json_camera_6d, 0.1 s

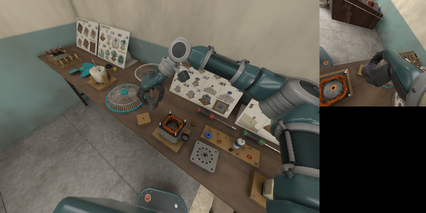R -33 -28 479, -1 65 76, -99 11 -11, 47, tips 15 15 124, 24 77 125, 6 79 125, -10 43 56, -22 42 51. Base. Camera 564, 0 -65 -76
{"arm": {"position": [-0.033, -0.028, 0.479], "rotation": [0.155, 0.752, -0.641, -0.988, 0.113, -0.106], "gripper": 0.047, "thumb": [0.015, 0.015, 0.124], "index": [0.024, 0.077, 0.125], "middle": [0.006, 0.079, 0.125], "ring": [-0.010, 0.043, 0.056], "little": [-0.022, 0.042, 0.051]}, "base": [0.000, 0.000, 0.000]}

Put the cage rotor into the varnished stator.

{"arm": {"position": [0.008, -0.014, 0.463], "rotation": [0.086, 0.755, -0.650, -0.996, 0.059, -0.062], "gripper": 0.033, "thumb": [0.019, 0.054, 0.112], "index": [0.022, 0.056, 0.120], "middle": [0.005, 0.058, 0.119], "ring": [-0.010, 0.043, 0.056], "little": [-0.022, 0.042, 0.051]}, "base": [0.000, 0.000, 0.000]}
